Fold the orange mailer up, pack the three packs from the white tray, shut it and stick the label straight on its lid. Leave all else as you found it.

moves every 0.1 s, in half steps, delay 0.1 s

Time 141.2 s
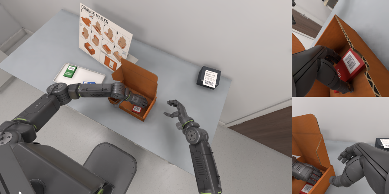C567 R532670307431564533536491593044t513511604i518567606m503568605r490568602l476570592e553640196 L494709326509598519407501536058t512495605i518424606m503424606r489421602l477421590e395667323

Lt501489498m500504499r500508500l500503501
Lt501494499m500505500r500511500l500509502
L498492500t501499499i500504499m500503500
L498472500t501500500i500503500
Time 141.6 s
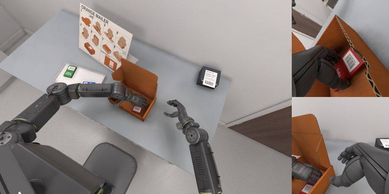C567 R532671307431564533536491593044t513511604i518567606m503568605r490568602l476570592e553640196 L494709326509598519407502536051t512490605i518426606m503426605r489428602l477426591e395667323

L496426498t500501500i500501500m500501500r500500501
L490364497t500503500i500499500m500499500r500500501e498438530
L456334495i500499500
L403340491
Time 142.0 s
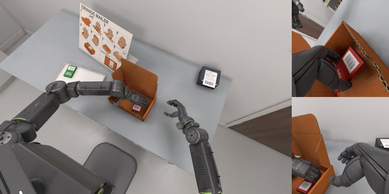C567 R532671307431564533536491593044t513511604i518567606m503568605r490568602l476570592e553640196 L493697326509598519407502536054t512494605i518427606m503427605r489430603l477430592e394660327

L348380498r500499500l500499500
L305424515500498500500m500501500r500496500l500496500
L284460535t500505500i500494500m500495500r500491500l500494499
L277480551498496502500t500511500i500488500m500489500r500486499l500491497
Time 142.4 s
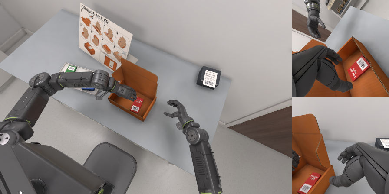C567 R532670307431564533536491593044t513511604i518567606m503568605r490568602l476570592e553640196 L471679327510598520406502535056t512495604i518426606m503426605r489428603l477427592e369653329

L278492565498496502500i500491500m500490500l500492497
L281500575498494502500
L288512591498494502500r500498500
L297524608498494502500l500498499
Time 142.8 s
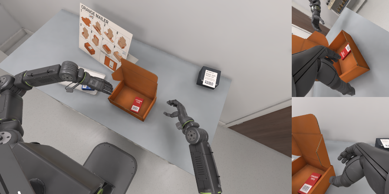C567 R532670307431564533536491593044t513511604i518567606m503568605r490568602l476570592e553640196 L437677337510598520406503533075t512505604i518418606m503416605r489416602l477418589e338645316

L308538623500494502500
L315548637500494502500
L319554643500494502500e479484479
L321556644500492502500
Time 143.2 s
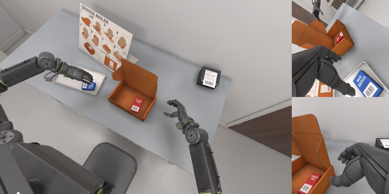C567 R532670307431564533536491593044t513511604i518567606m503568605r490568602l476570592e553640196 L408683357509598519405503530075t512506604i517419607m503416605r489415602l477417588e328639308

L329554638502492502500
L342552627502492502500
L374540599
L422526559
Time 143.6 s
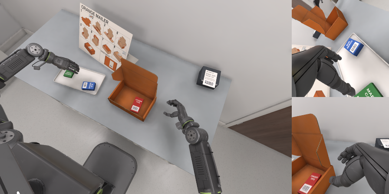C567 R531670307431564533536491593044t513511604i518567606m503568605r490568602l476570592e553639196 L382692379508598519404503527075t512506604i517419607m503416605r489415602l477416588e332643311

hold
hold
hold
hold
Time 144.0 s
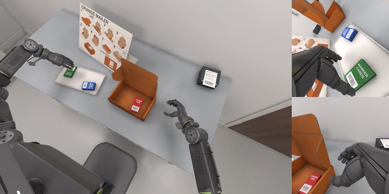C567 R531670307431564533536491593044t513511604i518567606m503568605r490568602l476570592e553639196 L375694384508598519403502526075t512506604i517419607m503416605r489415602l477416588e334644313

L500526500t500501500i500495499m500499500r500499500
L500550500
L500566500i500496499
L498566500
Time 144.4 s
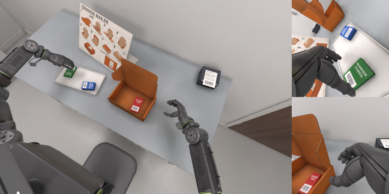C567 R532670307431564533536491593044t513511604i518567606m503568605r490568602l476570592e553640196 L375698384507598519403502526078t512507604i517416606m503415605r489415602l477416588e335646313

L500560498
L500552498
L500536498
L500518498t500497500m500503500r500503500l500511504
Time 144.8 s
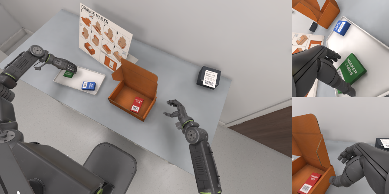C567 R531670307431564533536491593044t513511604i518567606m503568605r490568602l476570592e553639196 L375708385507598519403502526079t512507604i518415606m503415605r489415602l477416588e338650314

Lt500492500i500506500m500508500r500508500l500514504
Lt500488500i500509500m500512500r500512500
Lt500489500i500509499m500512500r500512500
Lt501489500i500509499m500507500r500510500
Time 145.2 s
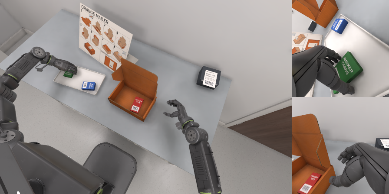C567 R532670307431564533536491593044t513511604i518567606m503568605r490568602l476570592e553639196 L375709384507598520403502526063t512499605i517422606m503424605r489424602l477430592e338650314

Lt501495500i500509500m500505500r500505500
Lt501499500i500506500m500501500r500503500
Lt501496500i500501500m500501500r500504500l500502500
Lt501486500i500505500m500503500r500503500
